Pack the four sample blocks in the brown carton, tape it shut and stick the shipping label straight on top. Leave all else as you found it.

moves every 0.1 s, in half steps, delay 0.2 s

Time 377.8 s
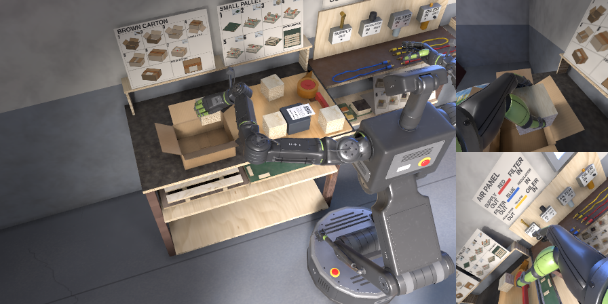C551 R677789623404516524526509596096t515488623i521606624m504606625r487607622l472604602e750833543 L457810571472578555592507538082t515500625i521403626m504403625r487403622l472398604e509776478

L504494500
hold
L504494500500502500500
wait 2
L507526499500502500500
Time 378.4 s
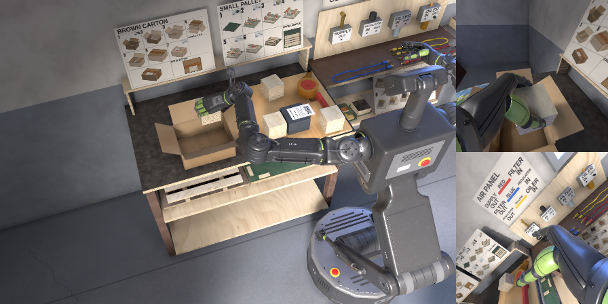C551 R677789623404516524526509596096t515488623i521606624m504606625r487607622l472604602e750833543 L457810571472578555592507537082t515500625i521403626m504403625r487403622l472398604e509776478

L511560500498504499500
L512576498499504497500
L509570499
L507568499
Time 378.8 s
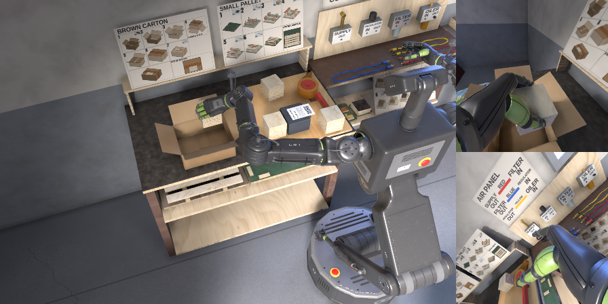C551 R677789623404516524526509596096t515488623i521606624m504606625r487607622l472604602e750833543 L458817571473579555593507536082t516500625i521403626m504403625r487403622l472398604e508777478

L504564502498500499500
L503558503
L503554508e498520521
L502550510e499518517
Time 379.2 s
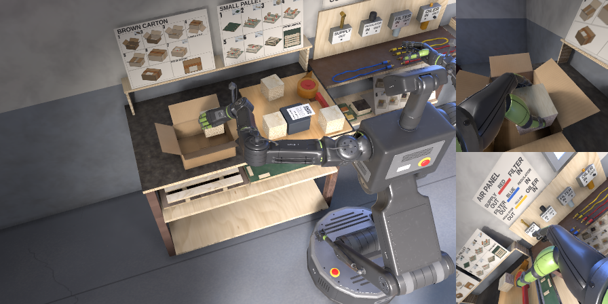C551 R677789623404516524526509596096t515488623i521606624m504606625r487607622l472604602e750833543 L459833571474579555594506535082t516500625i521403626m504403625r487403622l472398604e508780480

L501544507e500512522
L503530508e500504520
L503522503
L504508502
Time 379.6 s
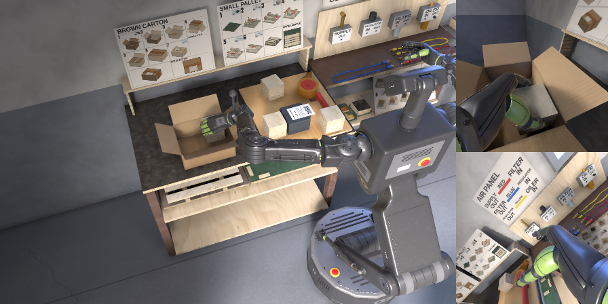C551 R677789623404516524526509596096t515488623i521606624m504606625r487607622l472604602e750833543 L459844573474579555594506535082t516500625i521403626m504403625r487403622l472398604e508783485

hold
hold
hold
hold
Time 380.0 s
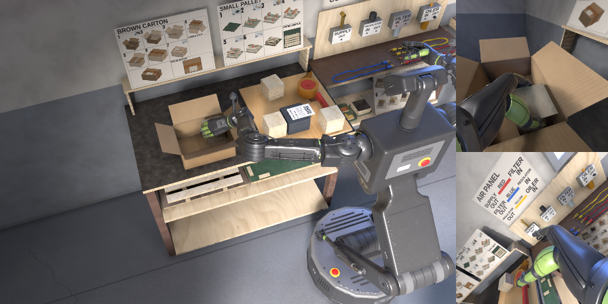C551 R677789623404516524526509596096t515488623i521606624m504606625r487607622l472604602e750833543 L460848574474579555594506535082t516500625i521403626m504403625r487403622l472398604e508784487

Lt500463497i500519502m500511500r500506501
L501490498t500487501i500506501m500504500r500502500
L502472496t500501500i500499500m500499500r500499500l500499500
L502452494t500503500i500497500m500497500r500497500
L507432490
L508420482t500503500i500499500r500498500
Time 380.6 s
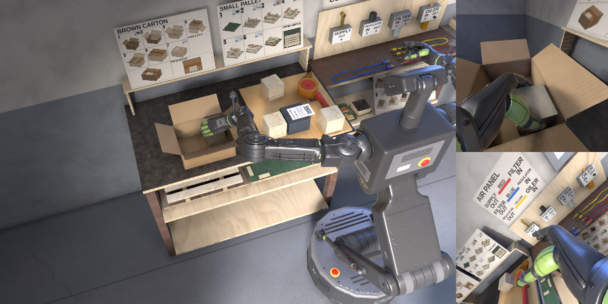C551 R677789623404516524526509596096t515488623i521606624m504606625r487607622l472604602e750833543 L459845574474579555594506535086t515502625i520402626m503402625r487402622l472398604e508784486

L508408475t500503500r500499500l501500500
L509402473t500503500l500501500
L508398482i500499500m501499500l499500500
L509400493502500501500t500501500l500499500
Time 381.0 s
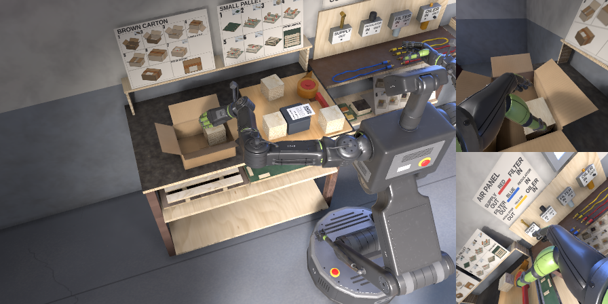C551 R677789623404516524525509596096t515488623i521606624m504606625r487607622l472604602e750833543 L461829571474579555594506535090t515505625i521400626m503400625r487399622l472399604e508782478

L522422514l501500500
L541450532502498501500l501500500e501472529
L561476552504496502500l500499500e502466546
L575496564506496502500
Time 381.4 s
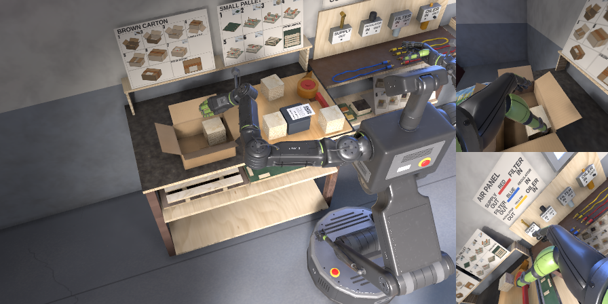C551 R677789623404516524526509596096t515488623i521606624m504606625r487607622l472604602e750833543 L465809570474579556594505535093t515507625i521399626m504399625r487399622l473401605e508779476

L583508570506496502500
L581510569504494502500
L581508569504494502500
L582508568506494502500
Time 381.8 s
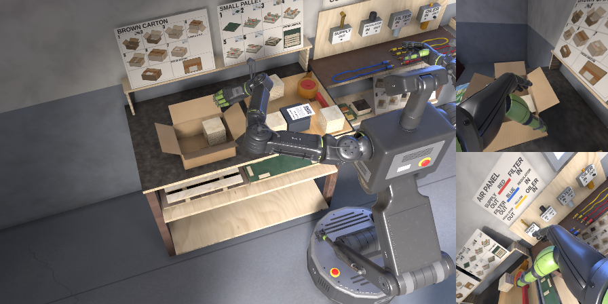C551 R677789623404516524526509596096t515488623i521606624m504606625r487607622l472604602e750833543 L480808584471576558592506539093t515507625i521399626m504399625r487399622l472399604e509773488

L582508568506496502500
L580508567504496502500
L580506567504496502500e542488590
L582506568506494502500e550490591
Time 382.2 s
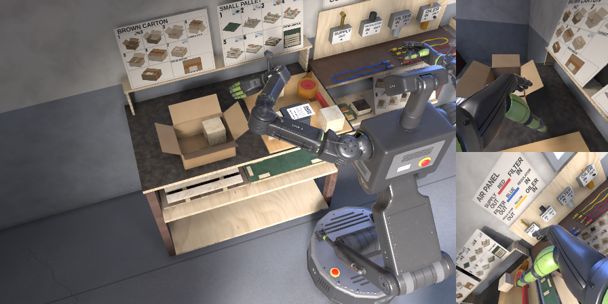C551 R677789623404516524526509596096t515488623i521606624m504606625r487607622l472604602e750833543 L496810597467574559590506542093t515507625i521399626m504399625r487399622l472399604e514770508

L580508567506494502500
L580506567506496502500
L580508567506496502500
L580508567506494502500
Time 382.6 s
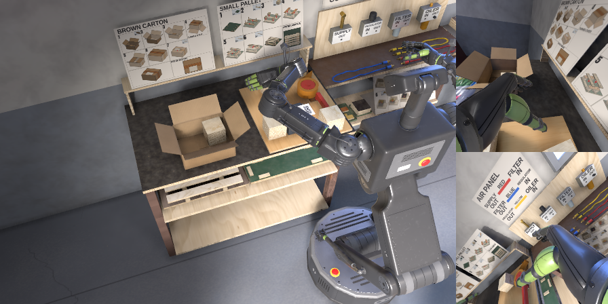C551 R678789623404516524526509596096t515488623i521606624m504606625r487607622l472604602e750833543 L515812615463571560588506547093t515507625i521399626m504399625r487399622l472399604e525769527

L577512565506496502500
L570518560506496502500
L549536549
L529558539503498499500
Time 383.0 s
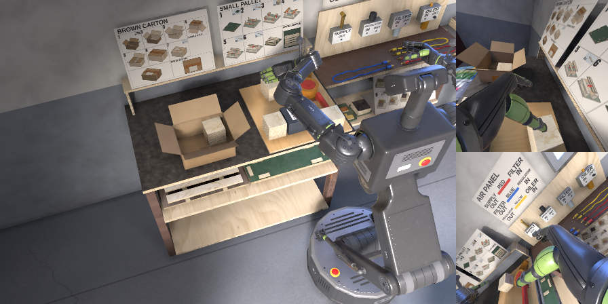C551 R678789623404516524526509596096t515488623i521606624m504606625r487607622l472604602e750833543 L532814629459568561586507550093t515507625i521399626m504399625r487399622l472399604e540771544

L507582525
L495590517
L492558508
hold
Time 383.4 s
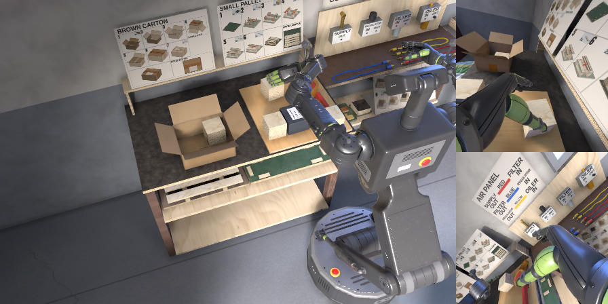C551 R678789623404516524526509596096t515488623i521606624m504606625r487607622l472604602e750833543 L538829637458567561585506552093t515507625i521399626m504399625r487399622l472399604e552780553

hold
L500496496
L499498497
hold
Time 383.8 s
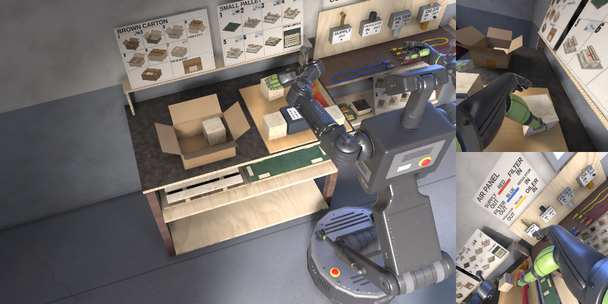C551 R678789623404516524526509596096t515488623i521606624m504606625r487607622l472604602e750833543 L537834638458567562586506551093t515507625i521399626m504399625r487399622l472399604e554785554

L496500498
L496500498
hold
hold
hold
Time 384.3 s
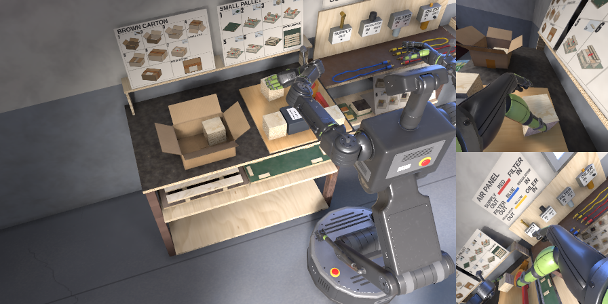C551 R678789623404516524526509596096t515488623i521606624m504606625r487607622l472604602e750833543 L537834638458567562586506551093t515507625i521399626m504399625r487399622l472399604e554785554

L492522508t500505499i501495499m500495500r500494500l500496498
L487544516
L487550521
L487540521502498501500
L488532519i500498499
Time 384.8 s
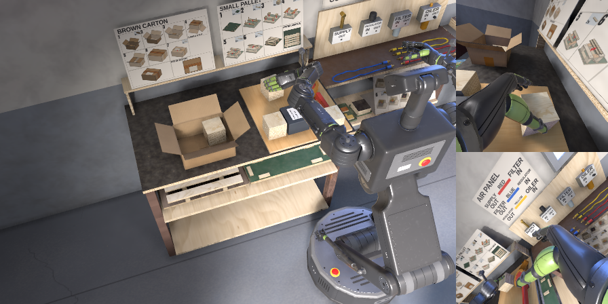C551 R678789623404516524526509596096t515488623i521606624m504606625r487607622l472604602e750833543 L535839640459567562586506551096t515511624i521397625m504395626r487394622l472396602e556789555

L488524517
L493514510
hold
Li500496499
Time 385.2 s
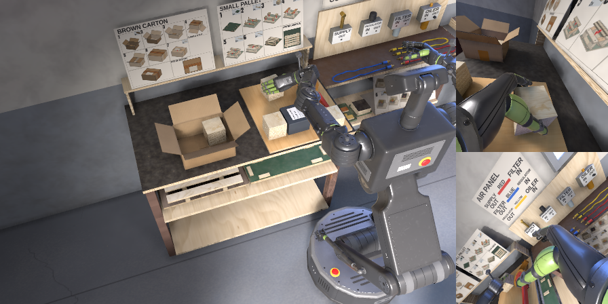C551 R678789623404516524526509596096t515488623i521606624m504606625r487607622l472604602e750833543 L533847645458566562585506552096t515512623i521398625m504394626r487393622l472395602e564796557

Li499496499r501500500
Li499496499
Li500499500
Lr500501500
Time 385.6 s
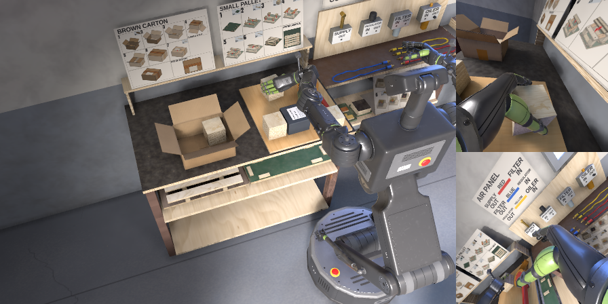C551 R678789623404516524525509596096t515488623i521606624m504606625r487607622l472604602e750833543 L533847645458566562585506552096t515512623i521395624m504394626r487393622l472395602e565797557

L499496497
hold
Ll499501501
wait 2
Lt500491502i500505501m500505500
Ll501500500
Lt500492501i500499500m500504500
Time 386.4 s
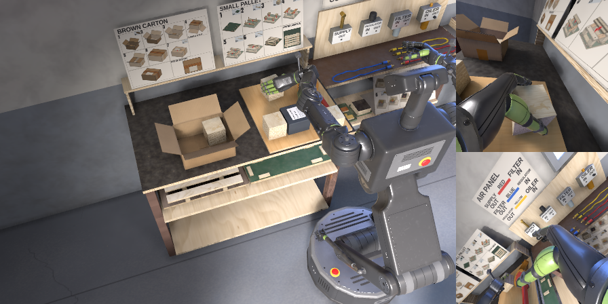C551 R678789623404516524526509596096t515488623i521606624m504606625r487607622l472604602e750833543 L533847646458566562585506552096t515512623i521395625m504394626r488393622l471396602e565797557

Lt500501500m500504500
Lm500505500
Lt500502500
Lm499500500
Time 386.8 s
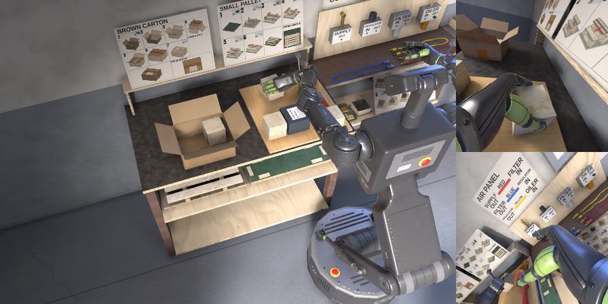C551 R678789623404516524525509596096t515488623i521606624m504606625r487607622l472604602e750833543 L533847646458566562585506552091t515504625i521399626m504399625r488393622l472396602e565797557

Lt500481502i499508502m500504500r500502501
Lt501462501i499518504m500510500r500505501l500502501
L501498498494500498500t500484502i500507502m500505500r500502500l500501500
L501496498488502493500t500506499i500498499m500499500r500499500l500499500
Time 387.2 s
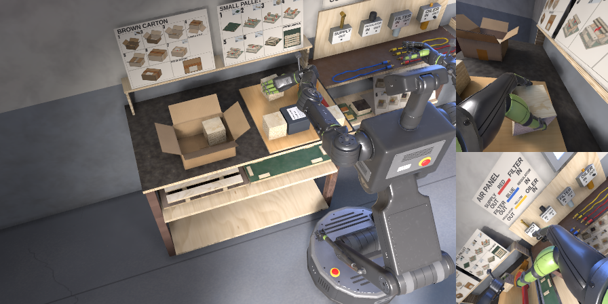C551 R678789623404516524526509596096t515488623i521606624m504606625r487607622l472604602e750833543 L533847646458566562585506552087t515502625i521399626m504402625r488394622l472396602e565797557

L500496500482502490500t500508499i500496499m500497500r500497500l501501501
L500494504481500490500t500509498m500495500l500501501
L501496503484500491500l500499500
hold
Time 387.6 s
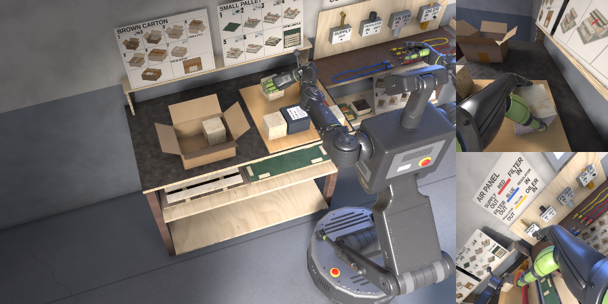C551 R678789623404516524526509596096t515488623i521606624m504606625r487607622l472604602e750833543 L533847646461574555586507551095t515508624i522398625m504400625r487393622l472396603e568797558

L498498495498500499500
hold
hold
hold
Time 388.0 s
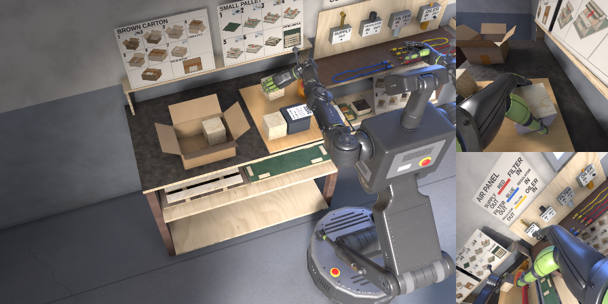C551 R678789623404516524526509596096t515488623i521606624m504606625r487607622l472604602e750833543 L534847646464578551586507550096t516512623i522396625m504397625r487393622l472396602e576798559

hold
hold
L498498495
hold
hold
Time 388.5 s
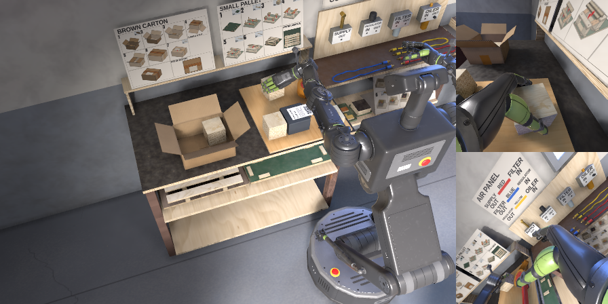C551 R678789623404516524526509596096t515488623i521606624m504606625r487607622l472604602e750833543 L533847646464578551586507550096t516512623i522396625m504397625r487393622l472396603e576798559

Lm500497500
Lt499496501i499504500m500505500r500505500l500504502
Li499504500m500505500
Lt500495501l500501500
Lt500498501i500495499m500505500r500504500
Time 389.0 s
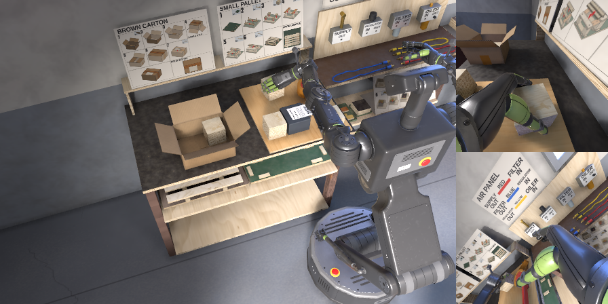C551 R678789623404516524526509596096t515488623i521606624m504606625r487607622l472604602e750833543 L533847646464578551586507551096t515511623i521398625m504396625r487394622l472398603e575798559

hold
Lm500505500r500504500
Lm500505500r500504500
Lt499489502i500502501m500502500r500504500l500502501
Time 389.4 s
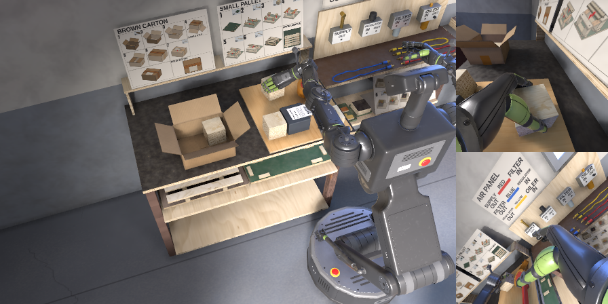C551 R678789623404516524525509596096t515488623i521606624m504606625r487607622l472604602e750833543 L533847646464578551586507551093t515509624i521399626m504404625r487400622l473401605e575798559

Lt500469503i500512503m500506500l500503502
Lt501452499i499522503m500512499l500504502
L499498497t501451497i499523503m500516499r500507500
L499498497t501453496m500517499r501509501
Lt500453496i499523503m500518499
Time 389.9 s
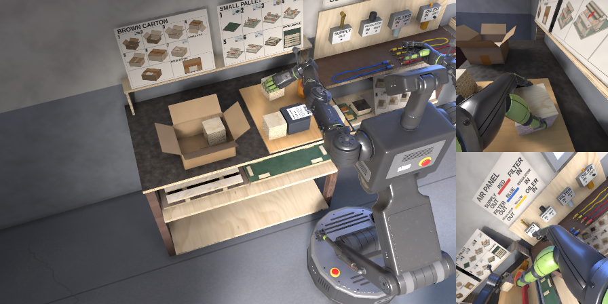C551 R678789623404516524526509596096t515488623i521606624m504606625r487607622l472604602e750833543 L534847646464578551586507550084t516502625i521402627m504404625r487403622l472401605e575798559

L501496498
Lm501517499l502504502
L503496499
hold
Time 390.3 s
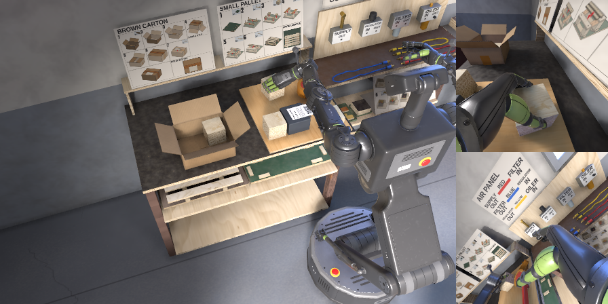C551 R678789623404516524526509596096t515488623i521606624m504606625r487607622l472604602e750833543 L533847646464578550586508550084t516502625i521402627m504405626r487405622l471402606e576798559

hold
hold
L500468496t499453495i499523502r500507500l502503501
L502440496
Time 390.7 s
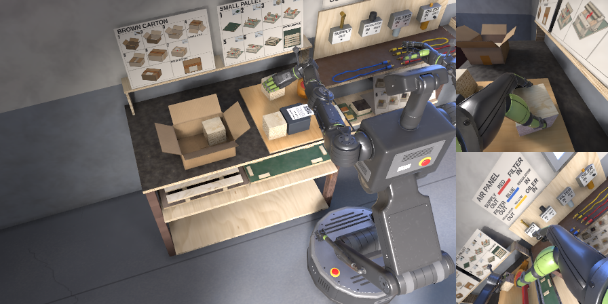C551 R678789623404516524525509596096t515488623i521606624m504606625r487607622l472604602e750833543 L534847646463578550586508550084t517502625i521402627m504405626r487405622l472402606e577799560

L499416497
L500406496t501450496i499520502m501514498r501507500l502500500
L500396496
L498394495e491454496
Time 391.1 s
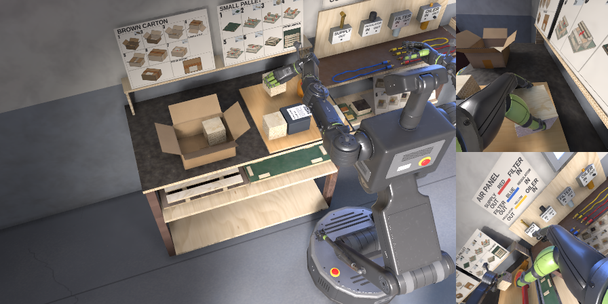C551 R678789623404516524526509596096t515488623i521606624m504606625r487607622l472604602e750833543 L534837646464578551586507551084t514504625i521405627m504407626r487406622l472403606e571791559

L500394496i499519502l501503501
L497400497
L499436497
L500476496t504450497i498519502l501499500
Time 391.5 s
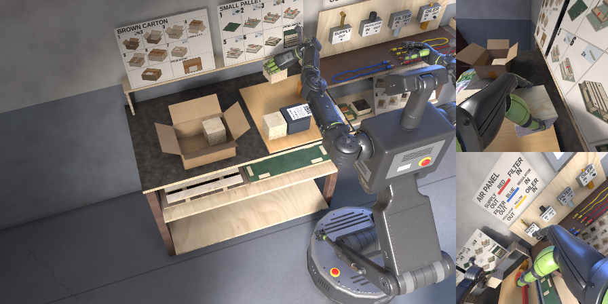C551 R678789623404516524525509596096t515488623i521606624m504606625r487607622l472604602e750833543 L534816646464578550586507551084t513504625i521405627m504406626r487406622l473401605e568780559

L500496496l501504502
Ll501499500
L495496491t504450496l501502501
L478494475500502500500l501504502
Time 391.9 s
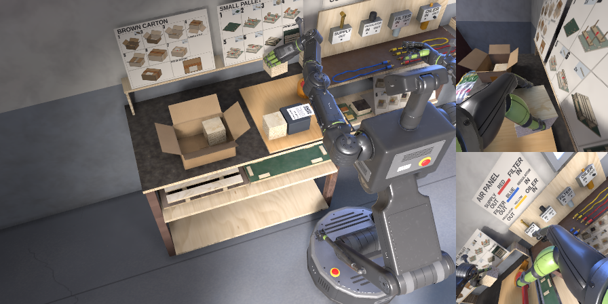C551 R678789623404516524526509596096t515488623i521606624m504606625r487607622l472604602e750833543 L534808646464578551586507551084t514504625i521404627m504406626r487406622l473401605e570777559

L457492458
L440492446500502500500
L432494436500504500500
L425490427500504500500
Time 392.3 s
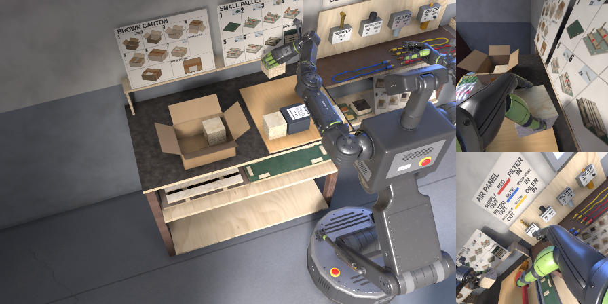C551 R678789623404516524525509596096t515488623i521606624m504606625r487607622l472604602e750833543 L530808642464578551586507550084t516504625i521404627m504407626r487406622l472403606e559774555

L420490422501504498500
L417490423501504498500
L415492425500504500500
L416492423
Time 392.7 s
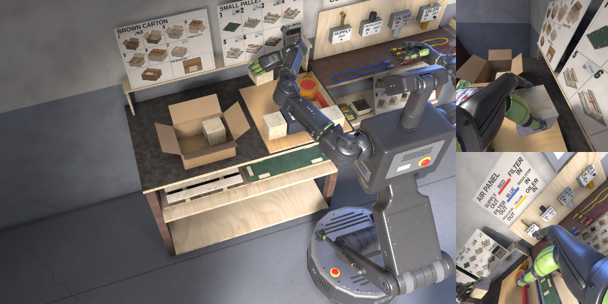C551 R678789623404516524525509596096t515488623i521606624m504606625r487607622l472604602e750833543 L516807630465578552588507548084t516504625i521404627m504407626r487406622l472403606e537771541

L417490423498502499500
L419490424498504499500t501450496r500507500l503503501
L417490423500504500500
L420494422500504500500
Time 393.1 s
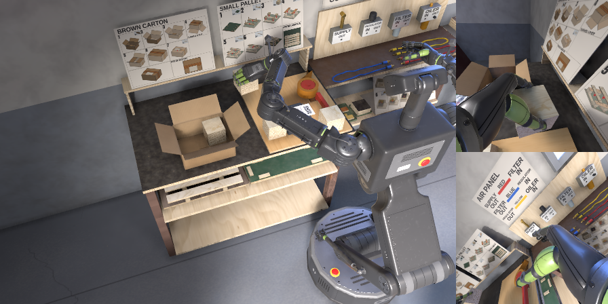C551 R677789623404516524525509596096t515488623i521606624m504606625r487607622l472604602e750833543 L496806612467578553589507545084t516504625i521404627m504407626r487406622l472403606e522771524

L423496421500504500500t500450496l502501500
L426500418502504501500
L429506416502504501500
L433512413500506500500l502499499
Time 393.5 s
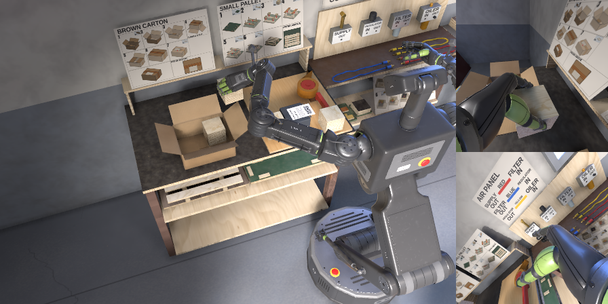C551 R677789623404516524525509596096t515488623i521606624m504606625r487607622l472604602e750833543 L478805596469579553590507542084t516504625i521404627m504407626r487407622l472403606e512773505

L435512412499506502500i499518502m501514499l502502501
L440512416499506502500
L463506445t502451496l501500500
L488500477l501502501
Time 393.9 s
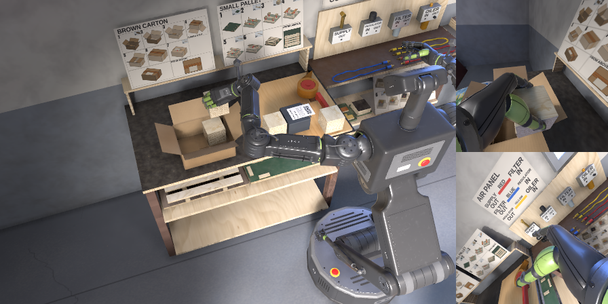C551 R677789623404516524525509596096t515488623i521606624m504606625r487607622l472604602e750833543 L465808580471579555592507539084t514504625i521404627m504406626r487406622l473402605e508779485

hold
hold
hold
hold
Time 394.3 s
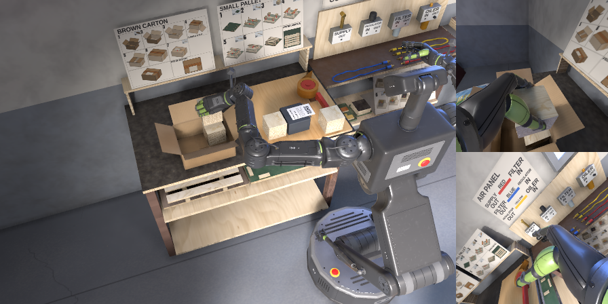C551 R677789623404516524526509596096t515488623i521606624m504606625r487607622l472604602e750833543 L458810570472579555593507537083t514504625i521405627m504406626r487406622l473402606e508781478

L503494499
L504494502
Lt503451496r501508501l500502501
L504494500
hold
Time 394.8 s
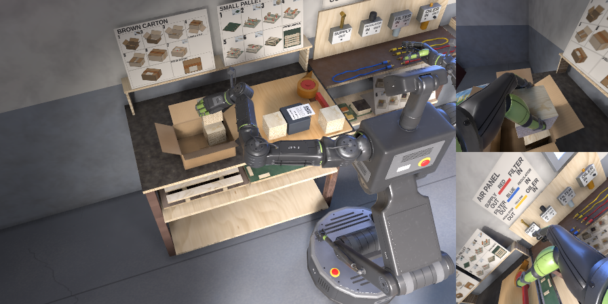C551 R677789623404516524526509596096t515488623i521606624m504606625r487607622l472604602e750833543 L458810571472579555593507537083t514504625i521405627m504406626r487406622l473402605e508781479

hold
L460502483502500501500r501506500l501502501
L417512469504500502500
L400518459503500503500
